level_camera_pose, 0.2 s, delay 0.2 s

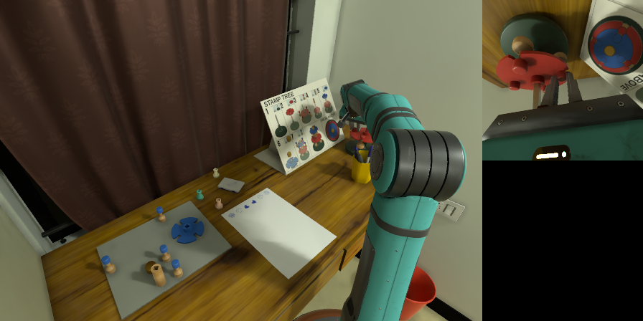R 477 516 992, 35 84 42, -77 0 64, 17. Camera 617, -2 56 83, 100 4 0
R619629498535584542423500564017

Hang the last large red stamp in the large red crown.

R619629498535584542423500564032
